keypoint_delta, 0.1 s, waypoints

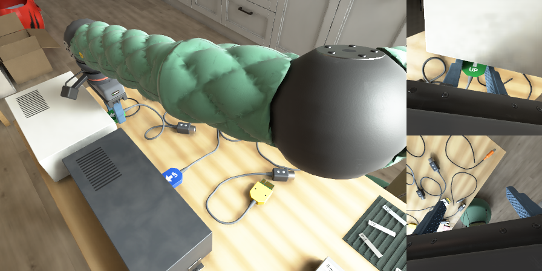R -84 280 779, 0 100 0, 9 0 100, 110. L -237 500 510, 2 100 1, -66 0 75, 39. Camera 556, -1 76 65, 100 2 0

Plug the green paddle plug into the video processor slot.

R497502497500499501500499501 L502500500503500491490500506
